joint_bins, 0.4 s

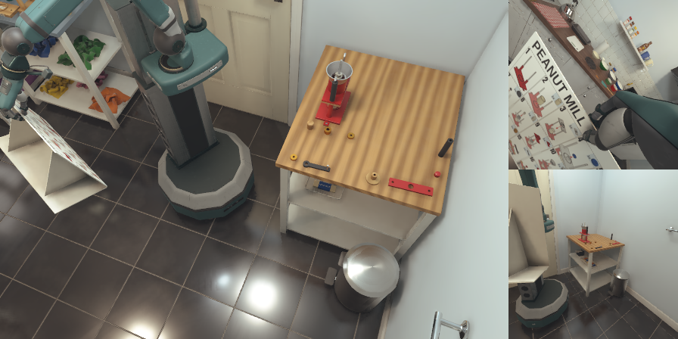R joints 85 8 99 34 -19, 107 -549 1218, -19 -7 -98, 34 -94 0, 0, tips 15 40 124, 24 54 125, 5 51 125. Torso joints 679. Base. Camera 1177 -402 2125, -43 27 -86, 61 79 -6

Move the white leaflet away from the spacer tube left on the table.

128 127 129 128 128 0 128 128 128 128 128 128 128 128 128 128 180 132 161
